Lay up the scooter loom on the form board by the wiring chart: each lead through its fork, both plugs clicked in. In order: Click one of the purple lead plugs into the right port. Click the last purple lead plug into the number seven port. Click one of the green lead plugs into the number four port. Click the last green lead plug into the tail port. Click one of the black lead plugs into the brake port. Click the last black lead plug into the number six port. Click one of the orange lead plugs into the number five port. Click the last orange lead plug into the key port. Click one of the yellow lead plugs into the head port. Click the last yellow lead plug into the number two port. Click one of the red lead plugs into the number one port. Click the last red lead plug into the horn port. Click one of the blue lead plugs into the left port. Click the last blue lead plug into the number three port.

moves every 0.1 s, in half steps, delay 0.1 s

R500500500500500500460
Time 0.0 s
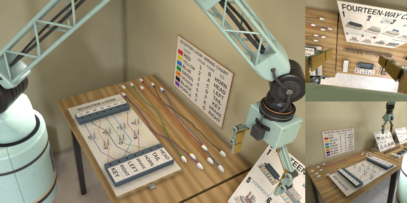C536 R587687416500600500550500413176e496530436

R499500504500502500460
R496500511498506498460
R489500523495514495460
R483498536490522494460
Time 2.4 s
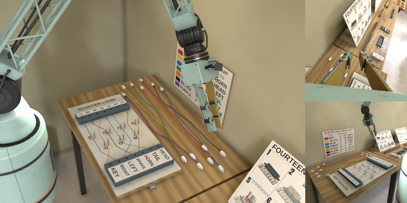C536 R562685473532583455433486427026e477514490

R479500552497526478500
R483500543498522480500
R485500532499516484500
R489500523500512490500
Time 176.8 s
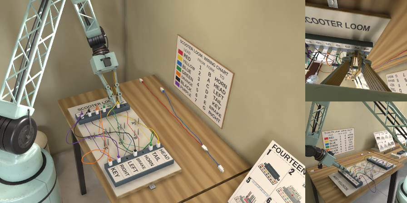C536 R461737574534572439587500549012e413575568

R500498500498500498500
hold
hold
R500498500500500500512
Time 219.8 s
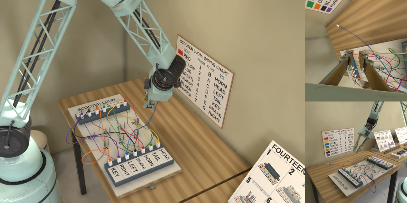C536 R502712542477582552504554416024e450550479

R525504613515470464500
R527506615515470464500
R527506613514472462500
R529506612514472460500
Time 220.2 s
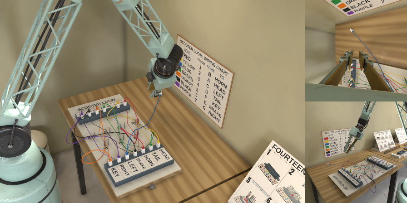C536 R508713566484583554537555425024e451552491

R527506613512470461500
R527508613511470459500
R526514609511468457500
R524522599510468455500
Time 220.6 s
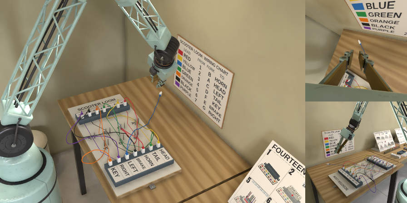C536 R513715589494582556567545441024e451555503

R521532587511470457503
R514540563510476461500
R511544543507480466500
R509548533505480468500
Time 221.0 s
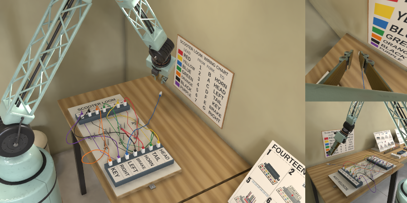C536 R517722605504580560588526460027e453560513

R508552527504482471500
R504556518504484472500
R502554510503486475500
R502544502502490479500
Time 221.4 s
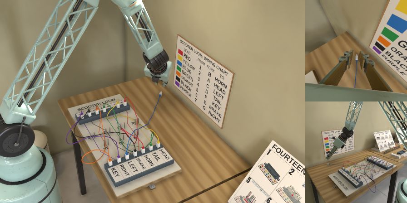C536 R518732611511577563596508474027e458565521

R502528500501494487500
R500514498499496494500
hold
hold
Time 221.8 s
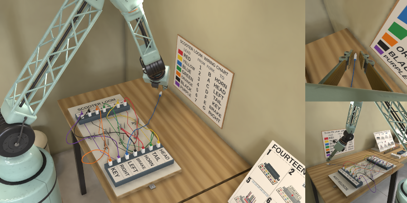C536 R518737611514576564598500479027e461569524

R500500500500502500500
hold
hold
R500508500504500499500
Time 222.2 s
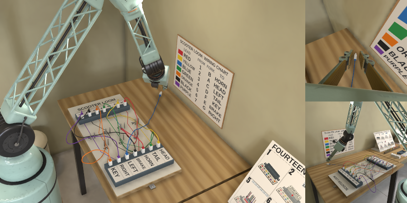C536 R518737611515576564597500478027e461569524

R500518500510500498500
R500528502516500497500
R500532502518500496500
R502532500514500497500
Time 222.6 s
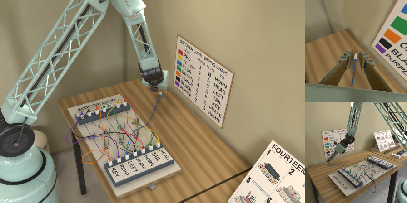C536 R518741611516571569597500478027e465572525

R502530500508500498500
R500526500
R500522500
R500514498
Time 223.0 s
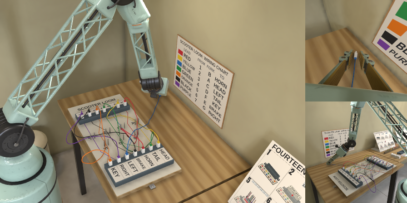C536 R519747611517567572597500478027e472579528

hold
hold
R500500502500500500473
hold
hold
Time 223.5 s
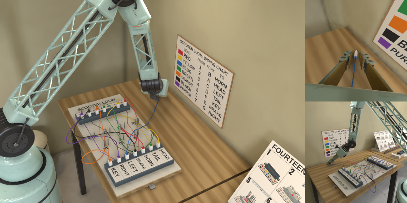C536 R519749611517567572597500478027e473580528

hold
hold
hold
R498498500
R498488498498498498500
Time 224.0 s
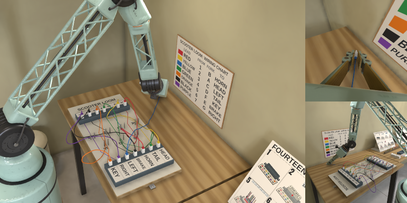C536 R519749611517567572597500478012e473580528

R500474498493498497500
R497454497485498499500
R495442497482498500500
R492436493479498498500
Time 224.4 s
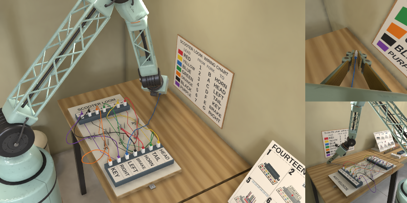C536 R518744611516570570598498479012e468575526

R494440493479498496500
R495440495479498498500
R495444495481498498500
R497452495485498497500
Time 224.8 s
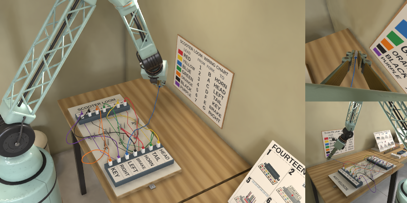C536 R517731609516579560598494481012e454563522

R494458493487498499500
R495460495488498501500
R495462495485498499500
R495462495487498499500
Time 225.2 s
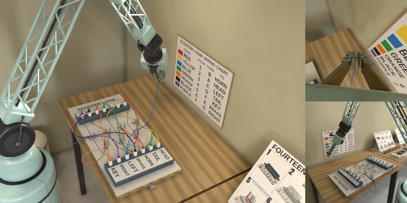C536 R516721608516584552598491483012e445557518

R492462493487498499500
R490460492488498501500
R490460494486498501500
R492462493485498499500
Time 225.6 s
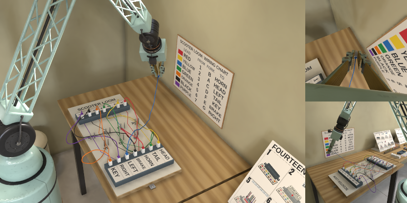C536 R514712607516588545598489486012e438553516

R490462492485496499500
R483450489482496500500
R479436486478496501500
R472424484473496500500
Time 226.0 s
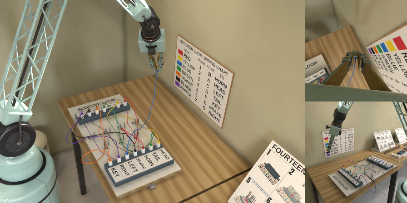C536 R512703605516592536599487490012e432550513

R463416480467494501500
R452412478464492502500
R441410474462492502500
R431416474462492504500
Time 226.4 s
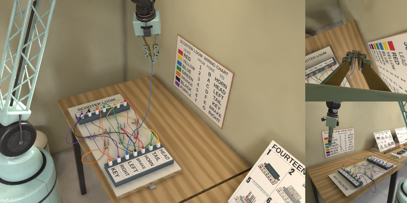C536 R504686601515597517599485497012e422545511

R423428474461492507500
R415440476459492509500
R407456477457492509500
R402474481457494509500
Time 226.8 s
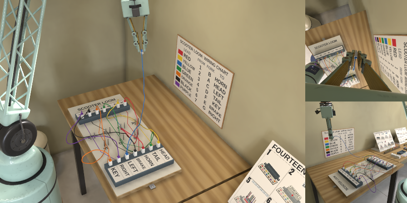C536 R489670595514599494599486506012e413543512

R401494487459494511500
R406508490462494513500
R417518494468494511500
R432522497474496512500
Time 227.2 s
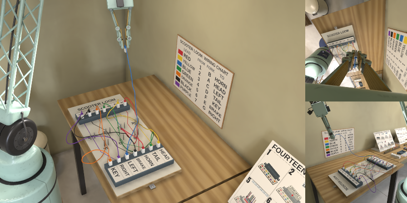C536 R470666592512594469599492514012e408545520

R451520499482498510500
R467516501488500509500
R482510500
hold
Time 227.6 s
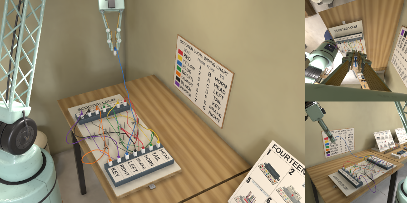C536 R459670591509589456599499517012e407549529

hold
hold
hold
R496500499500502500500
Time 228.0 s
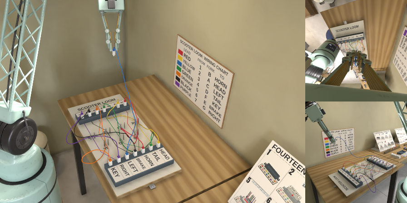C536 R458670591507589456599500517012e407549530

R493502497500504500500
R489504496500506500500
R487504495500510500500
R482504494500514500500
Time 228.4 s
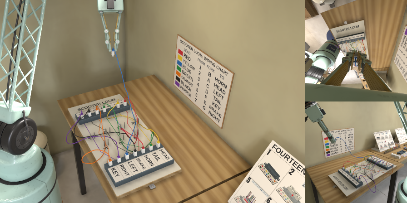C536 R457671591506589455599500514012e407549529

R480506492500516502500
R477508491500516502500
R476508491500518502500
R476506491500518500500
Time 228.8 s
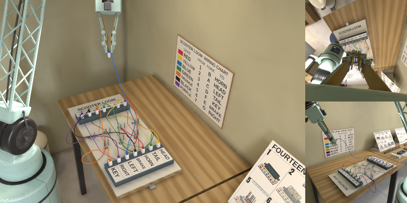C536 R453672589502589455600500503012e407548529

R475506489500518502500
R477506489500518502500
R479506490500516502500
R480506494498514502500
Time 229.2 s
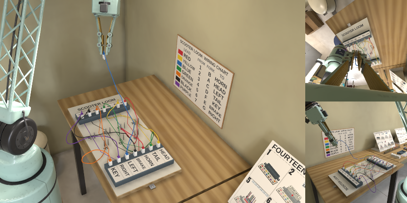C536 R448673587496589456600500490012e407548527

R484504493498512500500
R489504496498510500500
R491502496
R496500499500502502500
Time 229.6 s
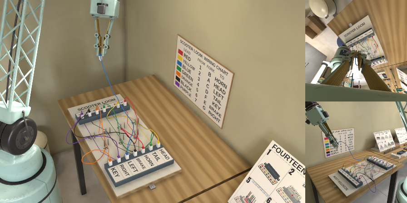C536 R444674586492589455598500481012e407548527

hold
hold
hold
R502502498
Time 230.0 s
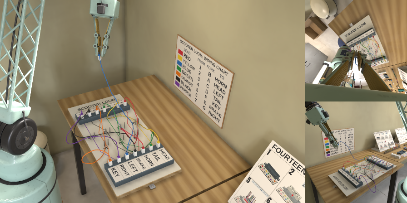C536 R444674585491589456598501480012e407547527

R503504495
R505508493
R504508491
R505510487500502498500
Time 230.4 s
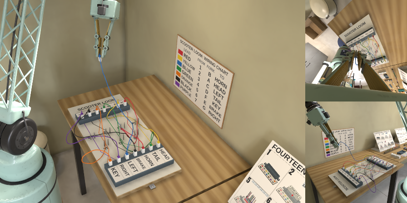C536 R444676584491589455598501480012e407548526

R506512482
R506514482
R507514484
R505512487
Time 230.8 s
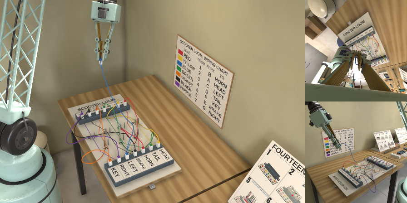C536 R446678581491589455598500479012e408547525

R504510489
R503508493
R503506495
hold
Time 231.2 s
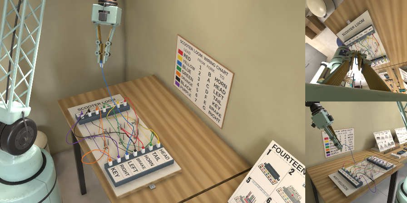C536 R447680579491589455598500480012e408547525

hold
hold
R501504494
R503512487
R508520480
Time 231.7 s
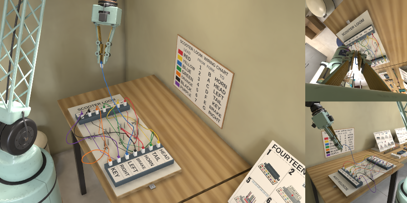C536 R447681578491589455598500480012e408547524

R511524475
R512528473501496504500
R512530473499492506500
R514530479498486511500
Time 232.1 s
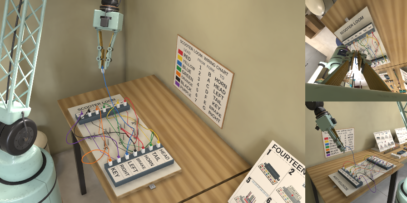C536 R449686573490589455598501480012e410547524

R513526487497480515500
R513520493496476519500
R512518499496472521500
R513518503495470524500
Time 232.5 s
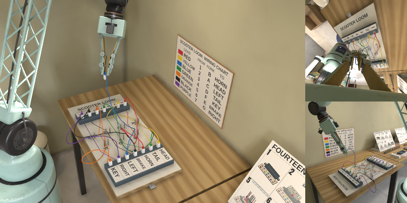C536 R452691570486587452599512494012e414549527

R513516503495470524500
R513518503497472525500
R511518504498472527500
R513520503498472527500
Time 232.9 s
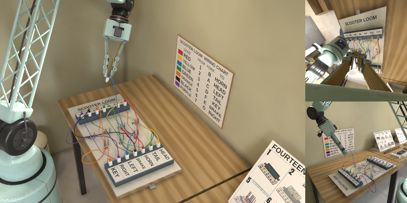C536 R454695571482583447594530514012e420555534

R511520504498472527500
R511524504497474525500
R510532506496476521500
R510548506495478515500
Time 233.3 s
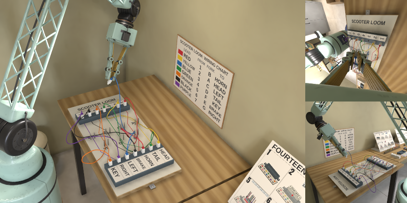C536 R457699571477578442582548532012e427561542

R506558509494482510500
R502564510494486499500
R500564508495488489500
R493562506499490478500
